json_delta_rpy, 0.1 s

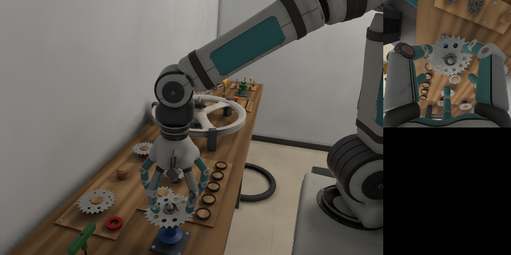R 434 152 141, 1 1 -100, 87 -49 1, 102, tips 0 -58 146, 57 -19 146, 35 48 146, -35 49 146, -57 -18 146. Camera 200 604 553, 35 -83 -44, -91 -40 2

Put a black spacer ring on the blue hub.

{"arm": {"position": {"x": -2.9, "y": -8.8, "z": 0.9}, "rotation": {"roll": 0.1, "pitch": -1.4, "yaw": 0.7}, "grip": 0.55, "thumb": {"thumb_x": 0.0, "thumb_y": 1.7, "thumb_z": 0.0}, "index": {"index_x": -3.3, "index_y": 1.1, "index_z": 0.0}, "middle": {"middle_x": -2.1, "middle_y": -2.0, "middle_z": 0.0}, "ring": {"ring_x": 1.7, "ring_y": -3.5, "ring_z": 0.0}, "little": {"little_x": 3.2, "little_y": 1.0, "little_z": 0.0}}}
